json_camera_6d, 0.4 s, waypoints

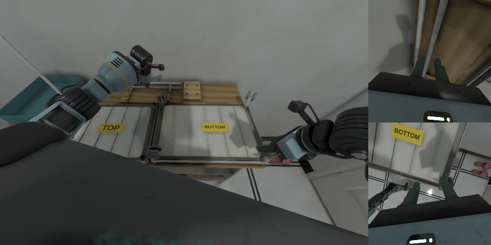R 279 73 410, -14 26 96, 88 -41 24, 52. L -216 -234 724, -17 22 96, -2 97 -22, 26. Base. Head 17 54. Camera 524, 0 -58 -81
{"right": {"position": [0.279, 0.073, 0.410], "rotation": [-0.451, -0.876, 0.172, 0.882, -0.407, 0.239], "gripper": 0.052}, "left": {"position": [-0.216, -0.234, 0.724], "rotation": [0.986, 0.061, 0.157, -0.025, 0.974, -0.223], "gripper": 0.026}, "base": [0.000, 0.000, 0.000], "head": [0.299, 0.948]}

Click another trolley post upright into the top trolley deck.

{"right": {"position": [0.333, 0.094, 0.418], "rotation": [-0.203, -0.971, 0.127, 0.974, -0.187, 0.126], "gripper": 0.052}, "left": {"position": [-0.218, -0.232, 0.729], "rotation": [0.984, 0.066, 0.164, -0.028, 0.974, -0.223], "gripper": 0.026}, "base": [0.000, 0.000, 0.000], "head": [0.297, 0.948]}
